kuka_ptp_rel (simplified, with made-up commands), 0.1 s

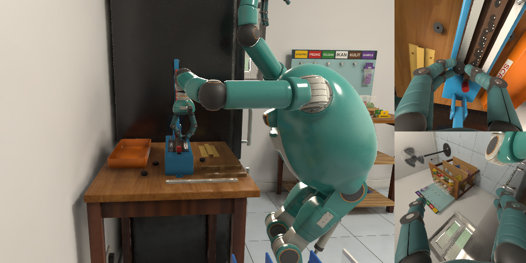R joints 160 -4 41 79 2 115 26, 120 -242 624, -49 -50 -71, 70 26 -66, 126, tips 0 -75 146, 12 74 147, -12 74 147. L joints 107 43 -64 92 -91 99 93, 517 50 100, 0 0 -100, 93 37 0, 15, tips 0 16 145, 12 -15 145, -12 -17 146. Torso joints 394. Base. Camera 386 1253 381, 6 -97 -21, -100 -7 1

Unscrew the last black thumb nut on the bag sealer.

L: PTP_REL {A1 -0.09, A2 -0.03, A3 0.14, A4 0.00, A5 -0.03, A6 0.14, A7 12.90}
L: GRIP(0.0)
